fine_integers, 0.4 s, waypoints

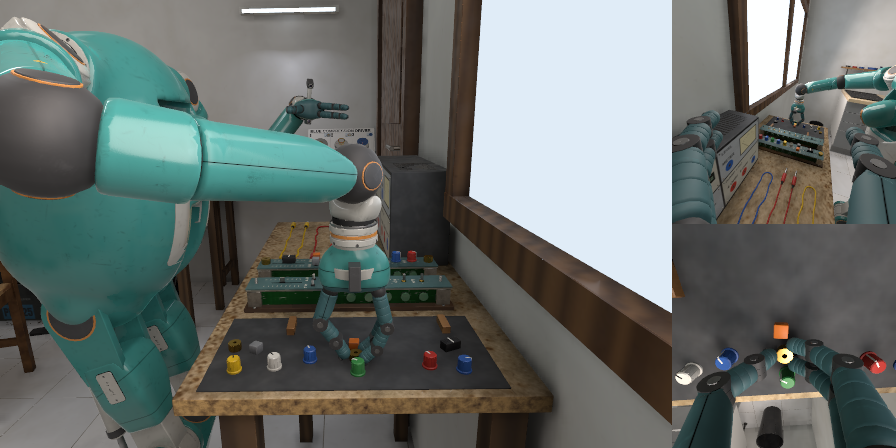R 442 -324 17, 1 0 -100, 100 -2 1, 10, tips 0 -16 146, 12 11 147, -12 11 147. L 368 293 339, 29 -96 -7, -96 -29 4, 126, tips 0 75 145, 12 -74 147, -12 -74 147. Base. Camera 425 -809 314, -1 97 -25, 100 1 -2
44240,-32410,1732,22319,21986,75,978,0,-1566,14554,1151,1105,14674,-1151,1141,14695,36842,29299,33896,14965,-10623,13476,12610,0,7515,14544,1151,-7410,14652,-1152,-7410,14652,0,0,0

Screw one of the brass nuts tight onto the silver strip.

44170,-32280,4407,22225,22087,69,0,0,-719,14279,1152,689,14512,-1152,521,14495,36825,29297,33940,14963,-10625,13480,12610,0,7516,14544,1152,-7410,14652,-1152,-7410,14652,1,-1,0
